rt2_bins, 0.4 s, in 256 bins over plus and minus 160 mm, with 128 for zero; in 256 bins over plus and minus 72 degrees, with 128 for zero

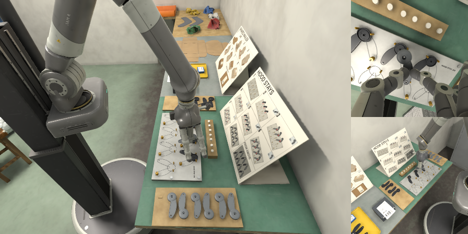R 463 -183 885, 0 -3 -100, 1 -100 3, 0, tips 0 -13 176, 30 114 166, 0 11 178, -30 111 168. Base. Camera 307 -674 1485, 16 71 -68, 96 -27 -6

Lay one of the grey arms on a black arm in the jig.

0 134 135 112 128 128 133 255 128 128 128 128 128 128 128 128 128 128 128 128 128 128 128
